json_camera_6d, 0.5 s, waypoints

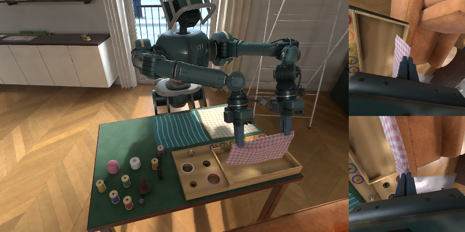R 225 90 668, 12 97 20, 20 18 -96, 2. L 403 57 699, 12 97 20, 20 17 -97, 2. Base. Camera 666, -3 -80 -61
{"right": {"position": [0.225, 0.090, 0.668], "rotation": [0.973, -0.154, 0.171, 0.197, 0.175, -0.964], "gripper": 0.002}, "left": {"position": [0.403, 0.057, 0.699], "rotation": [0.973, -0.158, 0.169, 0.196, 0.173, -0.965], "gripper": 0.002}, "base": [0.000, 0.000, 0.000]}

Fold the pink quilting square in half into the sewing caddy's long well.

{"right": {"position": [0.245, 0.100, 0.657], "rotation": [0.972, -0.156, 0.173, 0.195, 0.135, -0.972], "gripper": 0.004}, "left": {"position": [0.424, 0.067, 0.689], "rotation": [0.972, -0.161, 0.172, 0.193, 0.128, -0.973], "gripper": 0.003}, "base": [0.000, 0.000, 0.000]}
